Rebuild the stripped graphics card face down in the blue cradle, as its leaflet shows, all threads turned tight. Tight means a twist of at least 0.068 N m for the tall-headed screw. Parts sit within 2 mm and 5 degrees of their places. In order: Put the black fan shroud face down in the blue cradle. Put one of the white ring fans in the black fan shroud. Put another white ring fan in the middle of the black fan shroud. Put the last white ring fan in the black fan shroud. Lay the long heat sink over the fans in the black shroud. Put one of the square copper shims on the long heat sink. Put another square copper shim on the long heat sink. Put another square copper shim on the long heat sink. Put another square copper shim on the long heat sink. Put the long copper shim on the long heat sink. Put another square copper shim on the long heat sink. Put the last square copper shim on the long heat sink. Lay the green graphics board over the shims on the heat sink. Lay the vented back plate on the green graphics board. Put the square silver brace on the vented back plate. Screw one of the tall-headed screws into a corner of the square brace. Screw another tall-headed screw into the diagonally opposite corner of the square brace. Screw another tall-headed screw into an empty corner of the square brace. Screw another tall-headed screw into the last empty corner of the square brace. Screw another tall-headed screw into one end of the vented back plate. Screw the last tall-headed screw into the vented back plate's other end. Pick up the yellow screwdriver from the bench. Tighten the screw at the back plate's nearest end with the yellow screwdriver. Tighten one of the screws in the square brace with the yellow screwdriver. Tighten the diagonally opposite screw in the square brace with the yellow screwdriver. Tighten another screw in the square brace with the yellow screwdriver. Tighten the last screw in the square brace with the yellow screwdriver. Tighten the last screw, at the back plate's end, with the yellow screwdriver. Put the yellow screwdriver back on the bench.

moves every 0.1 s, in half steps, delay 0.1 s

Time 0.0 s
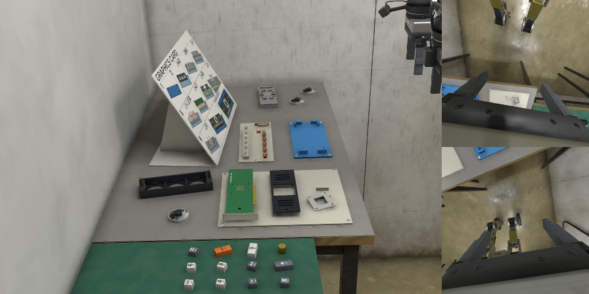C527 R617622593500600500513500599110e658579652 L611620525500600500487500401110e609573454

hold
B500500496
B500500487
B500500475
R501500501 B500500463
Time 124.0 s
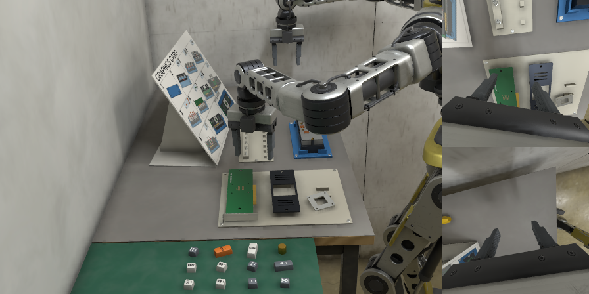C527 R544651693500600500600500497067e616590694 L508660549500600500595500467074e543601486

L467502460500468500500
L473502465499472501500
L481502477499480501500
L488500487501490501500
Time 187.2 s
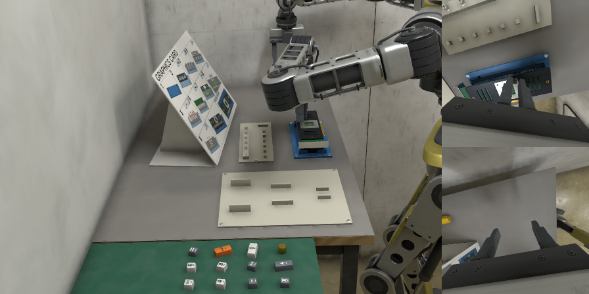C527 R544651693500600500600500497067e616590694 L546664609500600500541500591013e527613540

L501500501500390500500
L500500500500392500500
L500502500501392501500
L500502500500416500500e503508500
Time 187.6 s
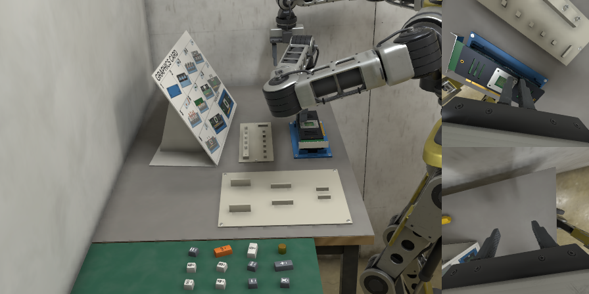C527 R544651693500600500600500497067e616590694 L546664609500600500461500592013e528616540

L501500499500458500500
hold
hold
hold
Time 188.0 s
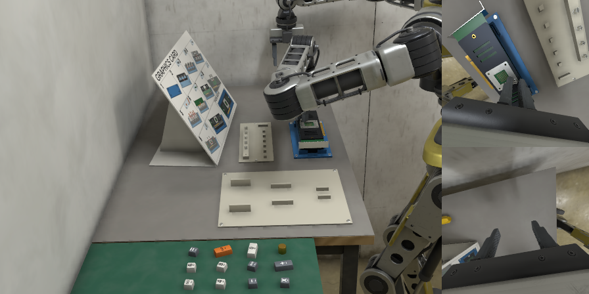C527 R544651693500600500600500497067e616590694 L546664609499600500429499570013e529617540

hold
hold
L500502500
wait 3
L500500500500546500487
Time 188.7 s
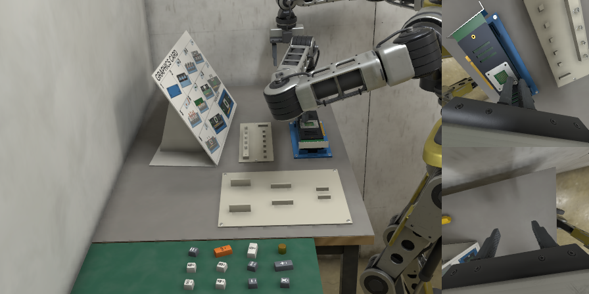C527 R544651693500600500600500497067e616590694 L546665609499600500429500571013e529618540

L500500500500592500500
L500500500499608499500
L500500500500608500500
L499500501500608500500
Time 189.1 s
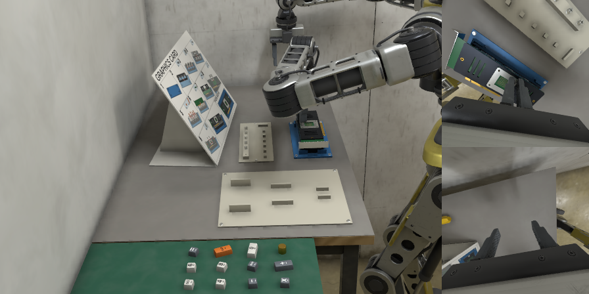C527 R544651693500600500600500497067e616590694 L546665609500600500476500597007e528615540

L500500500499610501500
L500498500499610501500
L500498500500610500500
L500500500500608500500
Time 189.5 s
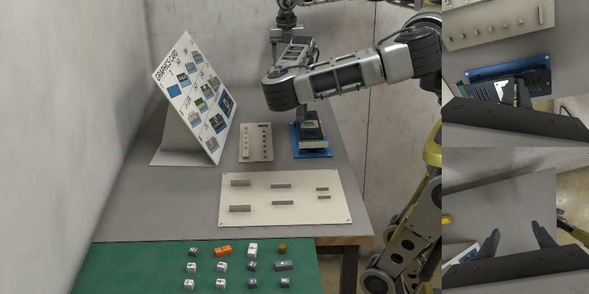C527 R544651693500600500600500497067e616590694 L546665609499600500546500589007e527612540

L500500500500608500500
L500498500499610501500
L500498500499610501500
L500500500500610500500
